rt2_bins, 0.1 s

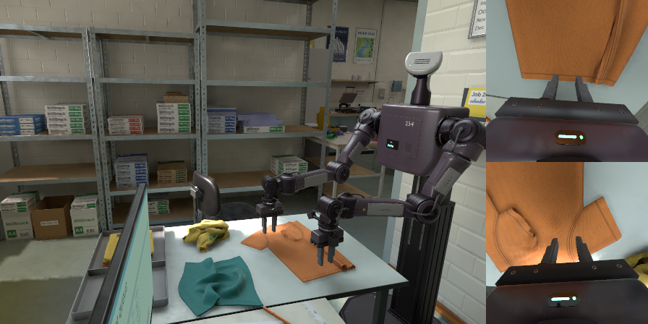R 622 -202 49, -1 0 -100, 100 1 -1, 34. L 548 93 50, -2 0 -100, -100 -1 2, 33. Base. Camera 1225 889 662, -39 -89 -24, -92 39 2

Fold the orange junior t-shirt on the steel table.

0 135 128 128 128 128 128 175 137 128 128 128 127 128 177 128 128 128
